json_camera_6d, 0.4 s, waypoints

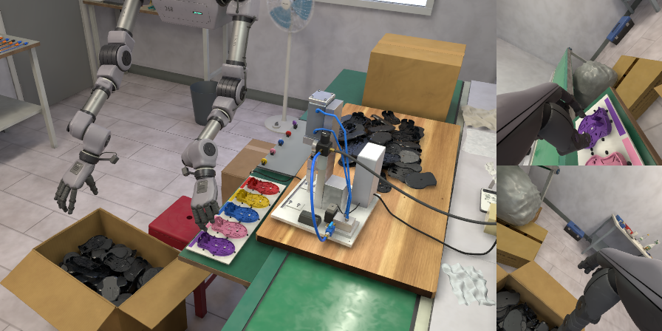R -555 117 1498, -11 81 57, -51 45 -73, 96, tips 15 -12 123, 26 105 124, 5 106 125, -16 106 122, -40 102 103. L -120 178 1377, 31 89 34, 26 -42 87, 16, tips 15 -25 124, 22 -67 125, 5 -44 74, -11 -40 66, -27 -38 59. Base. Camera 963, 2 -84 -53
{"right": {"position": [-0.555, 0.117, 1.498], "rotation": [0.850, 0.379, -0.367, -0.515, 0.446, -0.732], "gripper": 0.096, "thumb": [0.015, -0.012, 0.123], "index": [0.026, 0.105, 0.124], "middle": [0.005, 0.106, 0.125], "ring": [-0.016, 0.106, 0.122], "little": [-0.040, 0.102, 0.103]}, "left": {"position": [-0.120, 0.178, 1.377], "rotation": [-0.914, 0.180, 0.365, 0.264, -0.421, 0.868], "gripper": 0.016, "thumb": [0.015, -0.025, 0.124], "index": [0.022, -0.067, 0.125], "middle": [0.005, -0.044, 0.074], "ring": [-0.011, -0.040, 0.066], "little": [-0.027, -0.038, 0.059]}, "base": [0.000, 0.000, 0.000]}

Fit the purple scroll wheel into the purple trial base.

{"right": {"position": [-0.555, 0.117, 1.500], "rotation": [0.850, 0.379, -0.367, -0.515, 0.446, -0.732], "gripper": 0.096, "thumb": [0.015, -0.012, 0.123], "index": [0.026, 0.105, 0.124], "middle": [0.005, 0.106, 0.125], "ring": [-0.016, 0.106, 0.122], "little": [-0.040, 0.102, 0.103]}, "left": {"position": [-0.072, 0.090, 1.502], "rotation": [-0.836, -0.033, 0.548, 0.523, -0.352, 0.776], "gripper": 0.014, "thumb": [0.015, -0.025, 0.124], "index": [0.022, -0.067, 0.125], "middle": [0.005, -0.043, 0.074], "ring": [-0.012, -0.040, 0.065], "little": [-0.027, -0.037, 0.059]}, "base": [0.000, 0.000, 0.000]}
